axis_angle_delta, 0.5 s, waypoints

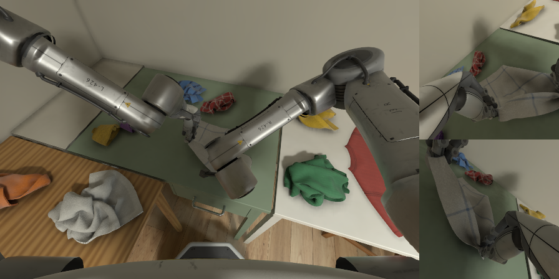R 412 -87 797, 0 0 -100, 93 -36 0, 0, tips 17 39 135, 25 54 136, 9 55 136, -11 51 132. L 517 67 894, -19 8 -98, -90 39 21, 0, tips 17 -40 136, 26 -52 135, 8 -52 136, -12 -52 132. Base. Head 0 53. Camera 129 1 1395, 59 0 -80, 0 -100 0

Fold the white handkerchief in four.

right position: 0.1 0.0 -0.4; rotation: 0.85 0.35 0.40 0.1; thumb: 0.6 4.4 -2.3; index: -0.7 -2.3 -1.1; middle: -0.4 -1.5 -0.7; ring: 0.0 0.0 0.0
left position: 0.0 0.0 0.0; rotation: 0.86 0.38 0.33 0.1; thumb: 0.7 -4.6 -2.4; index: -0.7 2.3 -1.1; middle: -0.4 1.2 -0.7; ring: 0.0 0.0 0.0
base: 0.0 0.0 0.0
head: 0.1 0.1
